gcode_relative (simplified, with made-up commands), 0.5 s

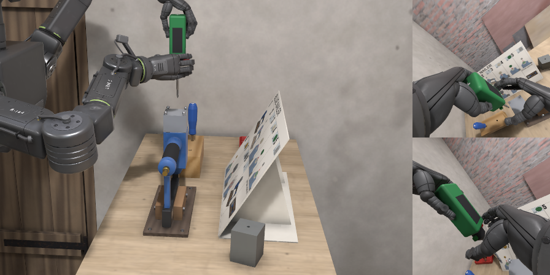R 489 103 1183, 13 98 -14, 98 -11 14, 68, tips 13 -1 104, 18 80 105, 4 80 105, -10 80 102, -23 80 90. L 494 115 1249, 0 -5 -100, -99 -10 1, 36, tips 13 -17 104, 18 -65 106, 3 -66 105, -10 -58 102, -23 -61 92. Base. Camera 661 -1251 1463, -6 94 -34, 100 7 2

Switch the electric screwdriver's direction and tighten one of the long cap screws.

T1 G91 G1 X-4.2 Y-30.4 Z3.9 A0.0 B0.0 C0.0 S68.5
T1 M100 (little) -1.1 1.3 0.3
T2 G91 G1 X0.0 Y0.0 Z0.0 A0.0 B0.0 C0.0 S21.1
